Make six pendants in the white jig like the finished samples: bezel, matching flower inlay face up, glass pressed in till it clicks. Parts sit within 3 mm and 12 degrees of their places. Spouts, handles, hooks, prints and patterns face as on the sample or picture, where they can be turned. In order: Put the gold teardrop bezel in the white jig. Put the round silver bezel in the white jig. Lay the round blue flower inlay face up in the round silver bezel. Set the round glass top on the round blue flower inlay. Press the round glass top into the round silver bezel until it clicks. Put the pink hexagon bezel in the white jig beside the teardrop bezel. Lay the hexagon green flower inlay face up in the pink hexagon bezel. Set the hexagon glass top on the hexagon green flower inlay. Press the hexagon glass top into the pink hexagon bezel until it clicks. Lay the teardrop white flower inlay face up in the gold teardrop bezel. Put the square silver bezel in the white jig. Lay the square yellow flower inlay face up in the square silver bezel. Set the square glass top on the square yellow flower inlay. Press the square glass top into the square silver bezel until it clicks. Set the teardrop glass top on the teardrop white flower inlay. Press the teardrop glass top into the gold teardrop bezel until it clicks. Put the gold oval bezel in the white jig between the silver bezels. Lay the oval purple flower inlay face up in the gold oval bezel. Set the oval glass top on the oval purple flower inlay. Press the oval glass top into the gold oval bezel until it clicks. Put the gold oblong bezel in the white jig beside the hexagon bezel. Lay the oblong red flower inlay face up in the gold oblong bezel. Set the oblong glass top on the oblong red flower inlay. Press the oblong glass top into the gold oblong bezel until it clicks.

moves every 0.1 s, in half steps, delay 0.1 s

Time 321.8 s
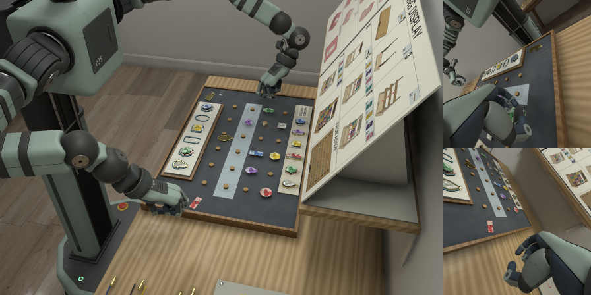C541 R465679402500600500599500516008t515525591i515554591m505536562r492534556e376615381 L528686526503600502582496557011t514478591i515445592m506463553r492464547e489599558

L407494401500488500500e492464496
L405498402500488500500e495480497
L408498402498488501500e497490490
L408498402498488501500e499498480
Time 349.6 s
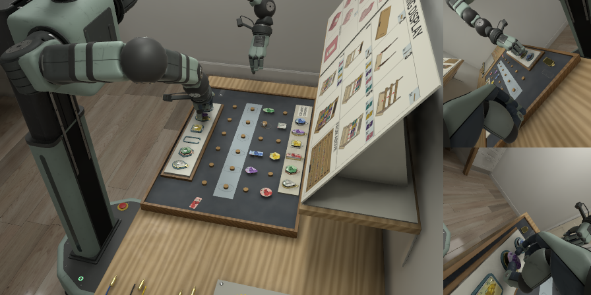C541 R479688507500600500515500599008t515524591i515553592m505537555r492535549e458597430 L521678556500600500523500597000t518463568i515460604m505463563r492466556e473590599

hold
R496504498500512500500
R496508498500520500500
R497508500500516500500
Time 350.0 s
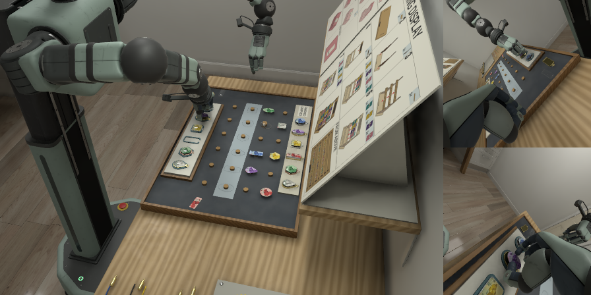C541 R479689507500600500522500597008t515524591i515553592m505537555r492535549e458598430 L521678556500600500523500597000t518463568i515460604m505463563r492466556e473590599

R499504498
hold
hold
R497500500
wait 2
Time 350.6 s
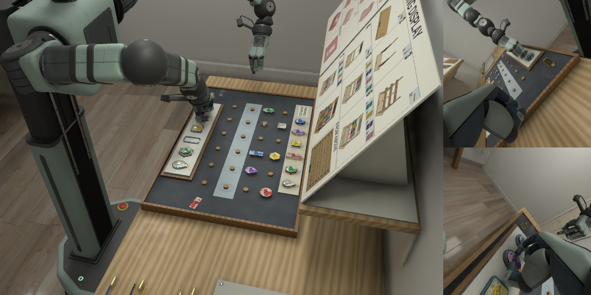C541 R479690507500600500525500597008t515524591i515553592m505537555r492535549e458599430 L521678556500600500523500597000t518463568i515460604m505463563r492466556e473590599

hold
Rt500502499i500498499
Rt501500500i500499500
Rt500499500i500501500
hold
Rt499498500i500502500
